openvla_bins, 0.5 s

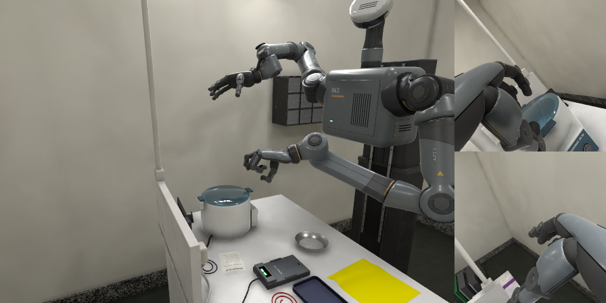R -10 -224 1030, -48 74 -47, -83 -22 51, 96, tips 17 -13 122, 29 106 124, 6 107 125, -18 107 121. L 90 80 918, -53 81 26, 84 54 5, 26, tips 17 -17 108, 27 -75 109, 6 -44 75, -13 -40 67. Camera 484, -2 -97 -25

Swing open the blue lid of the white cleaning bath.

128 128 128 128 128 128 255 128 128 128 128 128 128 128 128 128 128 128 128 117 156 137 128 128 128 68 128 128 128 128 128 128 128 128 128 128 128 128
